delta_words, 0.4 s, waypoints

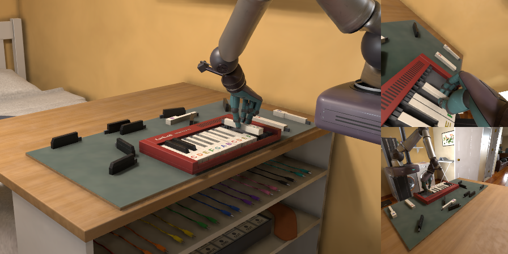R 165 432 1313, 0 100 0, 70 0 72, 8, tips 15 36 124, 23 58 125, 6 58 125, -10 42 56, -22 42 51. Base. Camera 496, 1 32 95, 100 -3 0

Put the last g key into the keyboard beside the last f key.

R left 3 down 7 away 4 tipnear 2 cw 1 tipright 2 close 8t501513496i499493497m500495498r500500500l500500500 B500500500
